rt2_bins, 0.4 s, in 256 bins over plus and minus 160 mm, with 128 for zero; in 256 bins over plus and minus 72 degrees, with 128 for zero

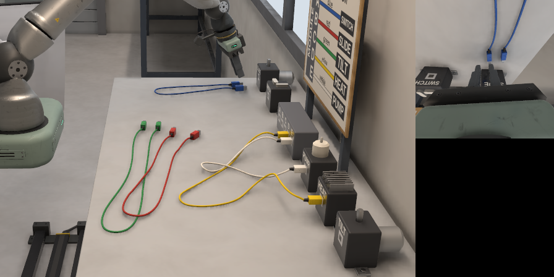R 671 303 66, 35 6 -94, -19 98 0, 18. Base. Camera 410 -1608 643, 8 92 -39, 100 -8 3

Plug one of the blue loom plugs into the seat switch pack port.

0 128 138 122 128 128 128 214 128 128 128
